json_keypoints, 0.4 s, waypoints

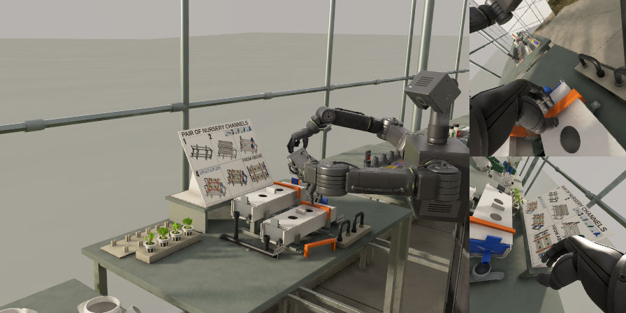R 522 -381 1059, 13 5 -99, 93 34 14, 20, tips 12 23 105, 20 56 105, 5 56 105, -8 34 55, -18 33 49. L 433 -127 942, 0 -2 -100, 52 86 -2, 20, tips 12 -23 104, 20 -55 105, 6 -56 105, -8 -34 53, -18 -33 46. Base. Camera 415 1665 1545, 17 -95 -24, -98 -18 2
{"right": {"points": [506.8, -387.2, 1178.2, 503.9, -387.6, 1056.6, 540.8, -374.1, 1062.1], "thumb": [12.3, 23.4, 104.6], "index": [20.0, 55.7, 105.2], "middle": [5.5, 55.7, 105.0], "ring": [-8.5, 33.8, 55.4], "little": [-18.2, 33.1, 49.5]}, "left": {"points": [433.8, -125.6, 1062.3, 443.6, -110.4, 942.0, 423.1, -144.5, 942.6], "thumb": [12.4, -23.2, 104.3], "index": [20.1, -55.4, 104.8], "middle": [5.5, -55.7, 105.2], "ring": [-8.3, -33.9, 52.5], "little": [-18.4, -33.5, 46.1]}, "base": [0.0, 0.0, 0.000]}

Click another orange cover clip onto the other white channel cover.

{"right": {"points": [506.9, -386.6, 1178.5, 504.1, -387.1, 1056.9, 540.7, -373.8, 1062.4], "thumb": [12.4, 23.5, 104.6], "middle": [5.5, 55.7, 104.9], "ring": [-8.5, 33.9, 54.7], "little": [-18.0, 33.1, 49.5]}, "left": {"points": [438.4, -118.9, 1048.7, 448.3, -103.4, 928.4, 427.3, -138.2, 929.1], "thumb": [12.5, -23.4, 104.4], "index": [20.1, -56.4, 104.8], "middle": [5.5, -55.2, 105.2], "ring": [-8.3, -33.9, 54.4], "little": [-18.1, -32.8, 49.5]}, "base": [0.0, 0.1, 0.000]}
